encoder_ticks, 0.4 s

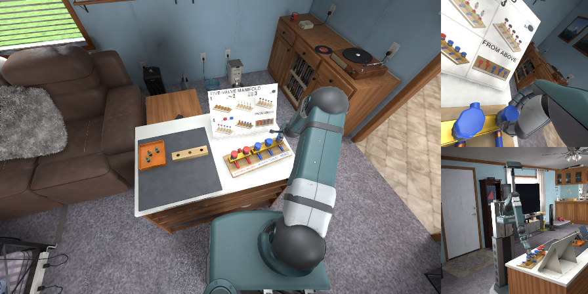R joints 19 61 94 -13 2, 646 -182 908, 2 2 -100, 94 -35 1, 31, tips 16 24 124, 24 70 125, 6 71 125. Torso joints 802. Base. Head 0 56. Camera 11 173 1746, 56 0 -83, 0 -100 0
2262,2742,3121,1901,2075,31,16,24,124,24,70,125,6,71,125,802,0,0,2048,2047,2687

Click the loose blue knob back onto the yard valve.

2262,2743,3121,1900,2075,39,15,20,125,24,73,125,6,74,125,802,0,0,2048,2046,2687
